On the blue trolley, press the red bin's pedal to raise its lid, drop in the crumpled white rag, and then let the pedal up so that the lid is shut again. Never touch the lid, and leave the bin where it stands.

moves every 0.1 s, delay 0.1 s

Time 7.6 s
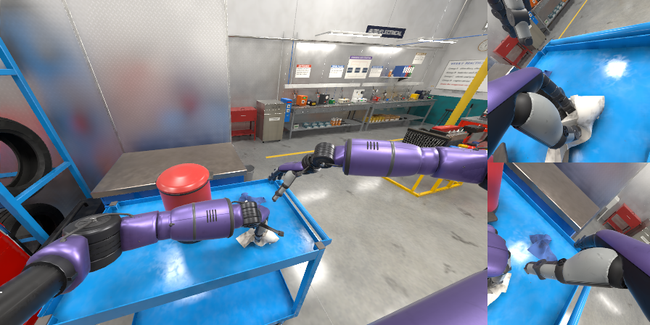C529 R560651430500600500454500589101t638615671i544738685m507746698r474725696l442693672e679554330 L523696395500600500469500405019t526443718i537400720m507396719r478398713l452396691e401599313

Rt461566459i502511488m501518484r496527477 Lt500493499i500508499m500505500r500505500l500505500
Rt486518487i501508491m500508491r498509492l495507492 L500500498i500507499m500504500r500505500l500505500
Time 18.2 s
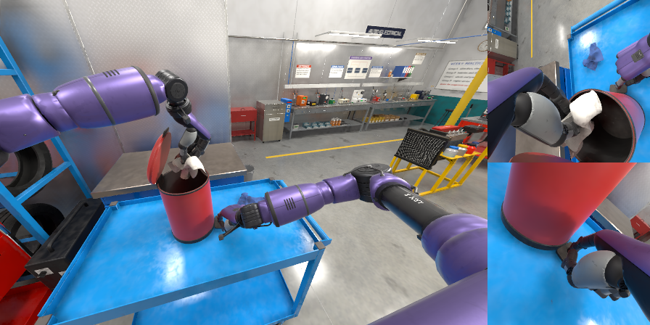C529 R482698397496600504454494588000t557636665i551693712m509570612r483565603l462566596e618586364 L434592418457590495441468426003t527437717i536406719m506409719r478412713l452409691e365528307

hold
hold
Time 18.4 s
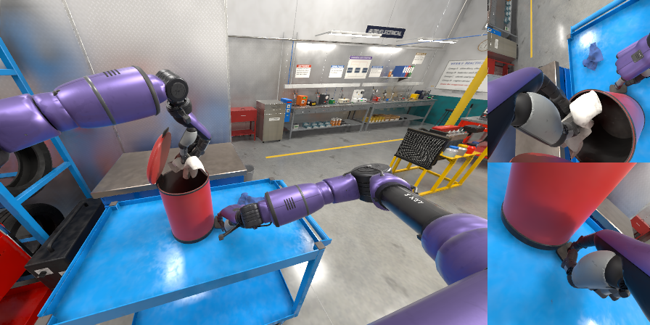C529 R482698397496600504454494588000t557636665i550693712m509570612r483565603l462566596e619586364 L434592418457590495441468426003t527437717i536406719m506409719r478412713l452409691e366528307

Ri500496502 L500499500
hold
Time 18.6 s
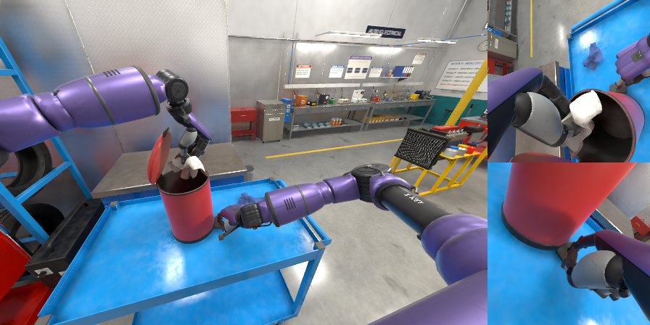C529 R482698397496600504454494588000t557636665i551693712m509570612r483565603l462566596e619586364 L433592418457590495441468426003t527437717i536406719m506409719r478412713l452409691e365528307

hold
hold
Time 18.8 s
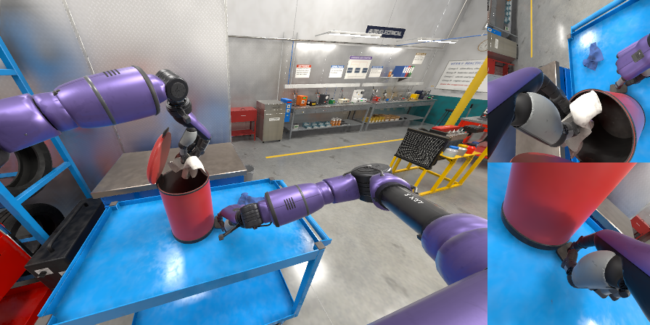C529 R482698397496600504454494588000t557636665i550693712m509570612r483565603l462566596e619586364 L433592419457590495441468426003t527437717i536406719m506409719r478412713l452409691e366528307

hold
hold
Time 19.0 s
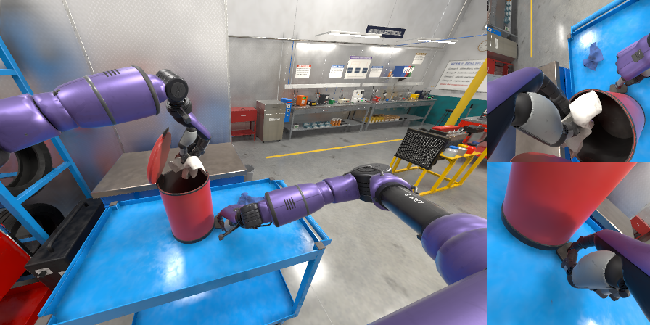C529 R482698397496600504454494588000t557636665i550693712m509570612r483565603l462566596e619586364 L433592419457590495441468426003t527437717i536406719m506409719r478412713l452409691e366528307

hold
hold
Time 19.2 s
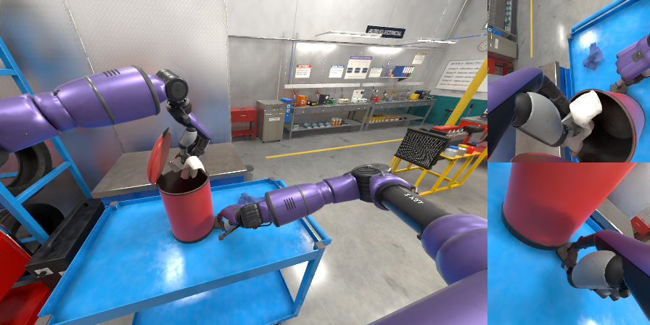C529 R482698397496600504454494588000t557636665i550693712m509570612r483565603l462566596e619586364 L433592419457590495441468426003t527437717i536406719m506409719r478412713l452409691e365528307

hold
hold
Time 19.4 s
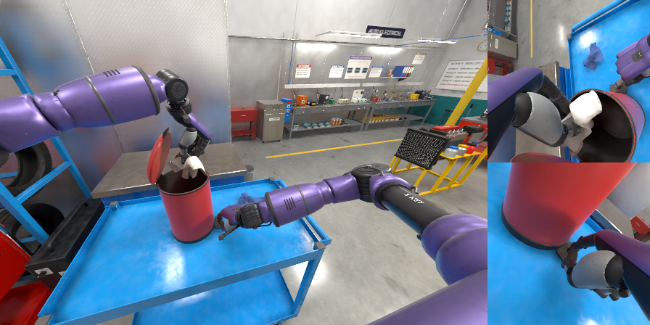C529 R482698397496600504454494588000t557636665i550693712m509570612r483565603l462566596e619586364 L433592419457590495441468426003t527437717i536406719m506409719r478412713l452409691e366528307

Ri500496501
L500500499r500500499
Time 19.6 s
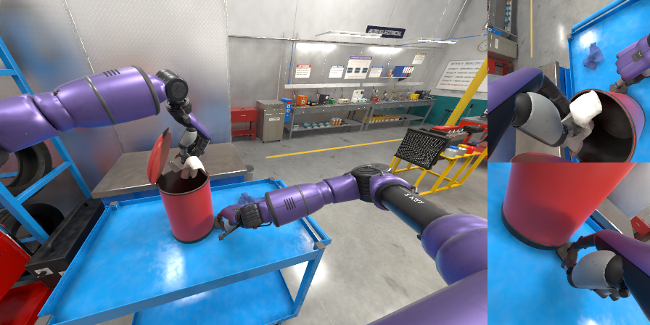C529 R482698397496600504454494588000t557636665i550693712m509570612r483565603l462566596e619586364 L433592419457590495441468426003t527437717i536406719m506409719r478412713l452409691e366528307

Lt502481494i500509497m501502498r499495500l499495500
Ri500495502 Lt500498498i500494499m501489499r500490499l499487500
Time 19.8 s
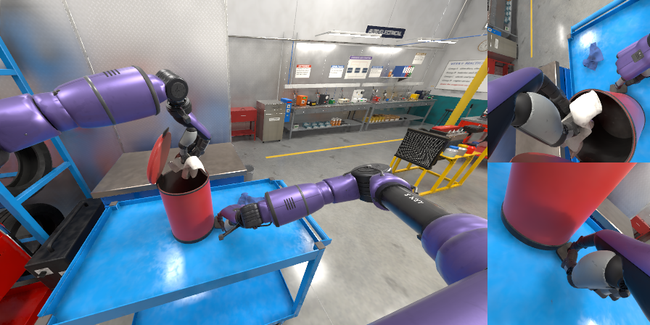C529 R482698397496600504454494588000t557636665i551693712m509570612r483565603l462566596e618586364 L433592418457590495441468426003t527437717i536405719m506409719r478411713l452408691e365528307

Lt500510500i500483500m500481500r501483500l498480500
Lt499515501i500483500m500481500r501487499l501482500
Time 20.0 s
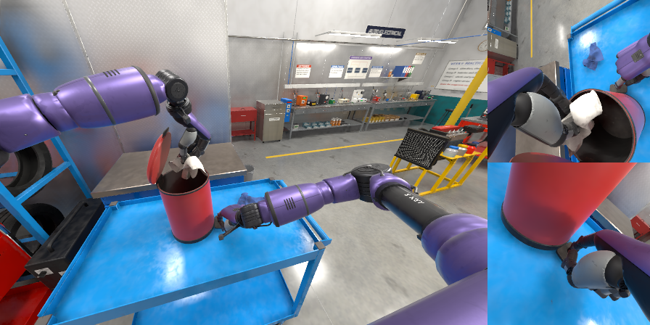C529 R482698398496600504454494588000t557636665i551693712m509570612r483565603l462566596e619586364 L433592419457590495441468426013t527438716i537398719m507398719r478400712l451395691e365528307

Li500487501r500487500l501488500
Lt500505501i500496500m500496500r499491500l501494500
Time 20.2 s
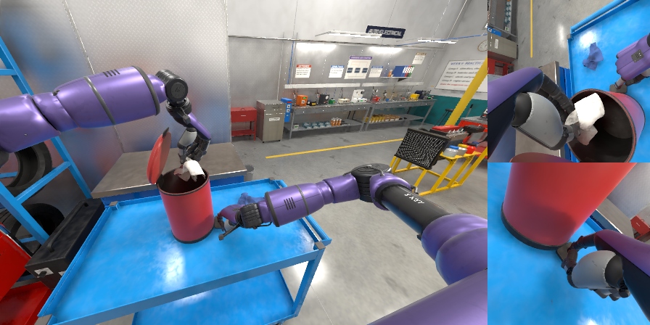C529 R482698398496600504454494588000t557636665i551693712m509570612r483565603l462566596e618586364 L433592419457590495441468426033t526448717i537388719m507388719r479394712l451386691e365528307

hold
Lt500499500i500501500
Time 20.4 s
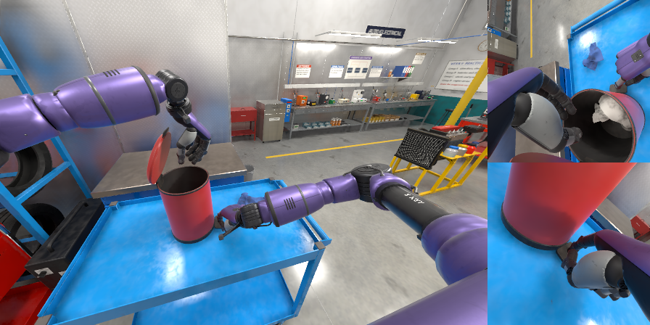C529 R482698398496600504454494588000t557636665i551693712m509570612r483565603l462566596e618586364 L433592419457590495441468426038t526450718i537386719m507387719r478387712l452383691e365528307

hold
Ri499495503
